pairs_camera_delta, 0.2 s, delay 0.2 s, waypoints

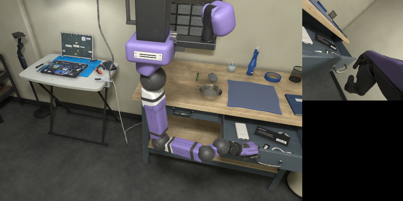R 517 286 1133, 50 71 50, 83 -55 -6, 8, tips 17 28 104, 18 66 105, 7 36 87, -9 31 78, -19 32 70. Base. Camera 1042, 0 -79 -61

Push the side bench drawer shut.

position x=-60 y=+40 z=+30 rotation rx=+7.5 ry=+3.6 rz=-1.0 grip=-8 thumb thumb_x=+0 thumb_y=+5 thumb_z=+0 index index_x=+1 index_y=-8 index_z=-1 middle middle_x=+0 middle_y=+0 middle_z=+0 ring ring_x=+1 ring_y=-1 ring_z=-1 little little_x=+1 little_y=+0 little_z=+0 | base forward=+0 left=+0 turn_left=+0.0
